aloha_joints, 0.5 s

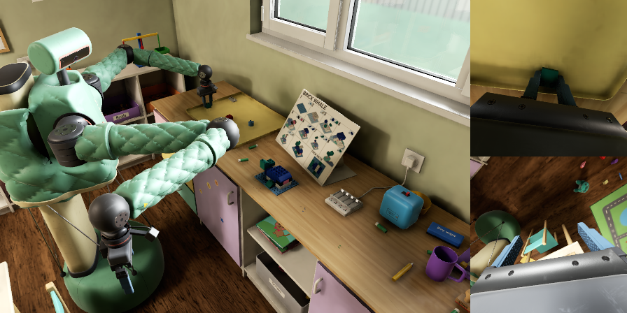R joints 94 13 78 123 81 97 43, 259 -762 960, 0 0 -100, 0 -100 0, 110. L joints 86 76 -96 107 86 -80 -44, 684 540 744, 0 0 -100, -96 -27 0, 31. Torso joints 506. Camera 420 -1374 1712, 18 79 -58, 97 -24 -3
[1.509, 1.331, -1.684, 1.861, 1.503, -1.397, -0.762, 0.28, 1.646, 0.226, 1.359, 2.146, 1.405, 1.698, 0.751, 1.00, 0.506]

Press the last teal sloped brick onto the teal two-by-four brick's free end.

[1.521, 1.333, -1.670, 1.865, 1.511, -1.425, -0.762, 0.00, 1.646, 0.226, 1.359, 2.146, 1.405, 1.698, 0.751, 1.00, 0.506]
